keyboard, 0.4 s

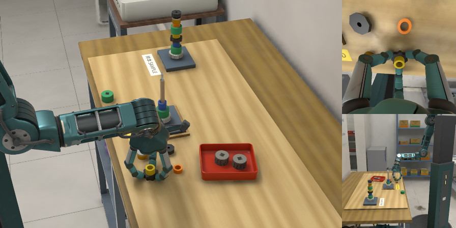R -50 934 958, 0 100 0, -15 0 -99, 34, tips 0 -24 152, 22 13 152, -22 13 152. Base. Camera 962, 0 62 79, 100 0 0

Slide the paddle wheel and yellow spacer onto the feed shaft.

> r51 w2 x15 middle 2 -1 0
